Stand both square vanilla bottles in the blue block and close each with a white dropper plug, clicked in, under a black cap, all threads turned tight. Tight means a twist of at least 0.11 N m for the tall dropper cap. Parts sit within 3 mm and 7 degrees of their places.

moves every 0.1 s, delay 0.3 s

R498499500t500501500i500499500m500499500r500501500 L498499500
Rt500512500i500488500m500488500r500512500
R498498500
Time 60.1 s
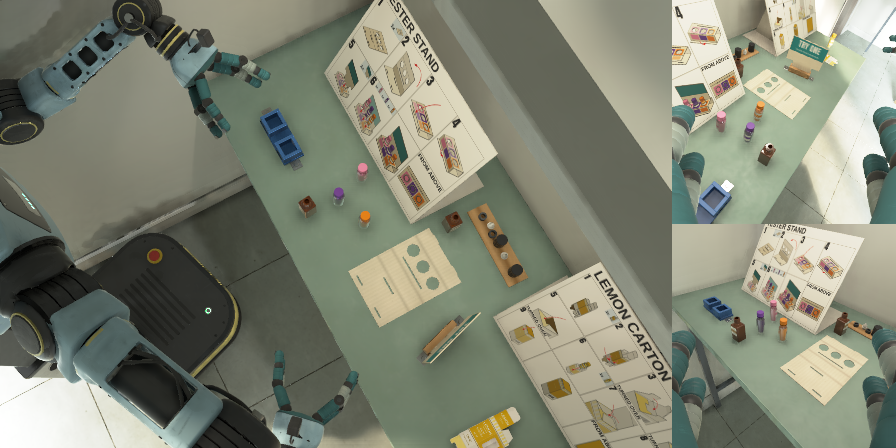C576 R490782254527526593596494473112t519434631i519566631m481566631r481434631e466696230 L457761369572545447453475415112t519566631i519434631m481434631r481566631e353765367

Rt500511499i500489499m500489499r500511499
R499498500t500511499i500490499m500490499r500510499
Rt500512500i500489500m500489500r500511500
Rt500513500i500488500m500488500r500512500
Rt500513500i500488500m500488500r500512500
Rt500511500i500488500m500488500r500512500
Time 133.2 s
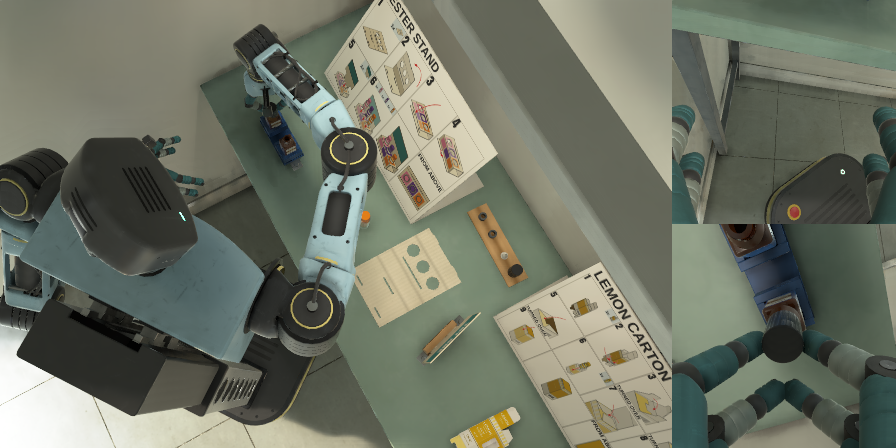C576 R464821400501600501400501509018t518482631i519517631m481506627r481494627e505751336 L413845370572564525548479415112t519566631i519434631m481434631r481566631e363788283

R509500490500573500500
R507500489500573500500
R505500488500574500500
R503500487500574500500e512504495
R500500486500574500500e511504495
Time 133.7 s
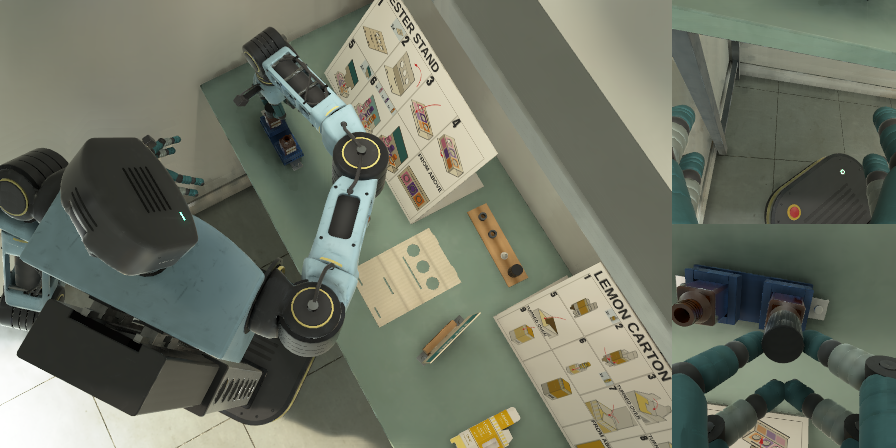C576 R468822397501600500456501590018t518482631i519517631m481506627r481494627e510752335 L413845370572564525548479415112t519566631i519434631m481434631r481566631e363787283

R497500487500573500500e508504496
R495500488500573500500
R493500489500574500500
R491500491500574500500
R490500492500574500500e498506499
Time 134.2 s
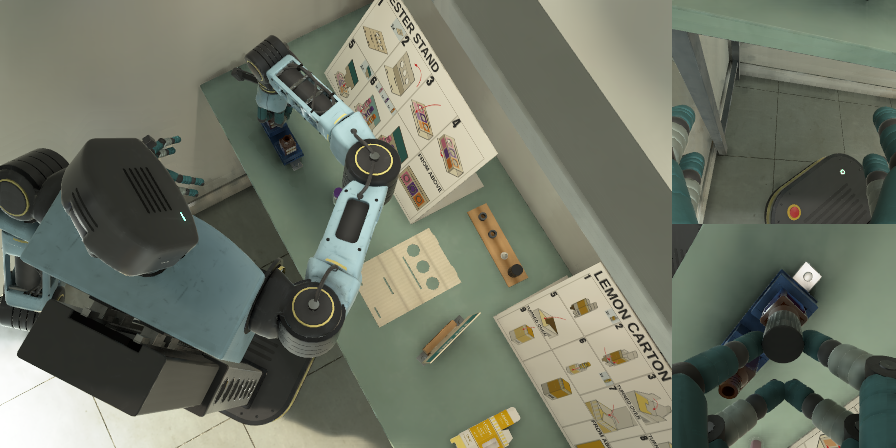C576 R468822392500600499554501584018t518482631i519517631m481506627r481494627e514754333 L413845370572564525548479415112t519566631i519434631m481434631r481566631e363788283

R489500495500574500500
R488500497500572500500
R489500499500564500500
R491500501500553500500
R495500501500535500500
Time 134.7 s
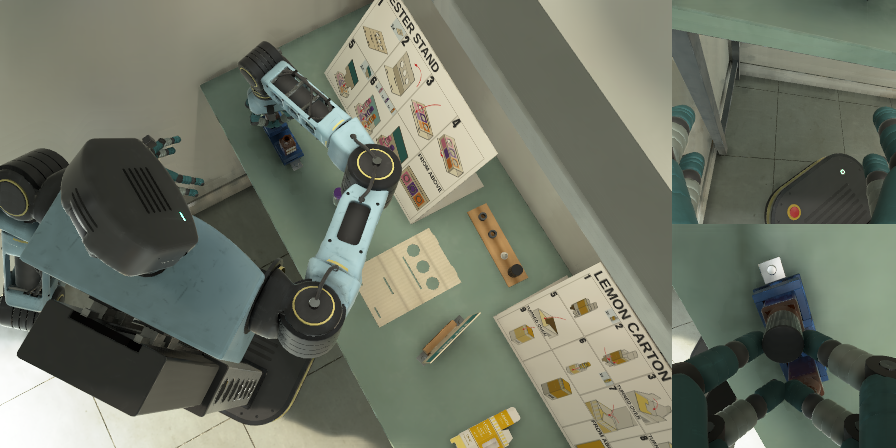C576 R464822390499600499600501507018t518482631i519517631m481506627r481494627e514757332 L413845370572564525548479415112t519566631i519434631m481434631r481566631e363788283

R498500500i499478490
hold
Rt501509497i499484494m500497499r500502499
Rt501505499i499489497m500502501r500498501
Ri499489497
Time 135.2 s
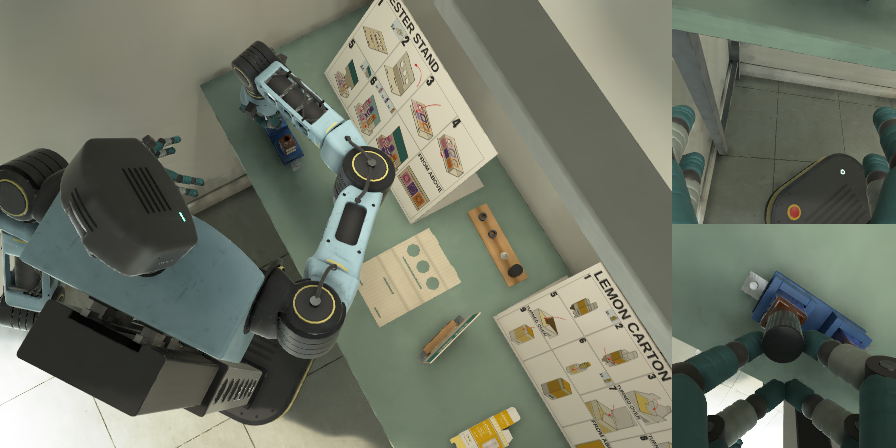C576 R462822390499600500587501451018t518482631i519517631m481506627r481494627e511759332 L413845370572564525548479415112t519566631i519434631m481434631r481566631e363788283

R500500499500501500500t500503499i499494498m500501500
Rt499501499i500500499m500499499r500501499
Rt499499499i500502499m500501499r500499499
Rt500497500i500504500m500503500r500497500
Rt500495500i500505500m500509501r500490501
Rt501495501m500511503r500488503
